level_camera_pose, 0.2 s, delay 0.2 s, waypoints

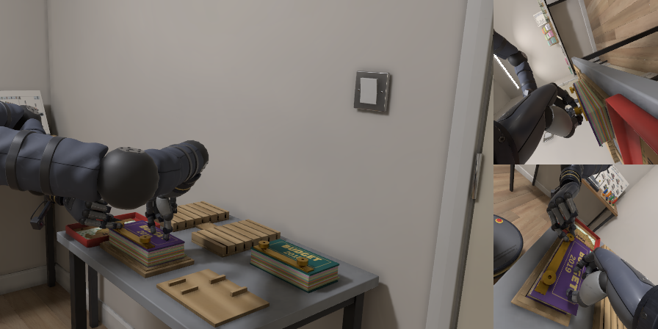R -186 412 1131, 0 100 1, -64 -1 77, 22, tips 13 21 124, 16 73 126, 7 43 75, -10 40 66, -21 39 59. L -296 409 1176, 90 34 27, -28 0 96, 3, tips 17 -40 121, 15 -70 124, 7 -44 64, -10 -41 57, -22 -41 52. Base. Camera 482, 1 21 98, 100 -4 0
R454603533500600501436499577022t500500500i500500500m500500500r500500500l500500500 L426602544590534527472500596003t500500500i500500500m500500500r500500500l500500500 B500500500

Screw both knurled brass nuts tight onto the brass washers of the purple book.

R454605532500600500436500577023t502499500i499501500 L427602543591535524474500597000t501482492i504526492r500499499
